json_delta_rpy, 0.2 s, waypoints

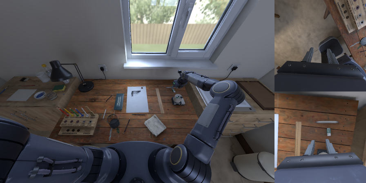R 655 -365 120, 33 7 -94, 19 -98 -1, 37. L 31 469 284, 0 0 -100, 76 -64 0, 47. Base. Head 0 50. Camera 49 -1 780, 64 0 -77, 0 -100 0

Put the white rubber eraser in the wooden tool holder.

{"right": {"position": {"x": 20.9, "y": -31.5, "z": -22.2}, "rotation": {"roll": 0.0, "pitch": -0.6, "yaw": 0.5}}, "left": {"position": {"x": 0.0, "y": -0.2, "z": 0.1}, "rotation": {"roll": -0.1, "pitch": 0.0, "yaw": 0.0}}, "base": {"forward": 0.0, "left": -0.1, "turn_left": 0.0}}
